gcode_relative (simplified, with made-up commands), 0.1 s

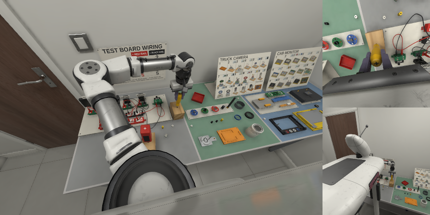R 665 -209 169, -3 0 -100, -5 100 0, 27. Base. Head -11 52. Camera 243 -15 654, 60 -12 -79, -20 -98 0

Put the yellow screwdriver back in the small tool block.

G91 G1 X-0.5 Y0.1 Z-0.5 A0.0 B0.0 C0.0 S0.3
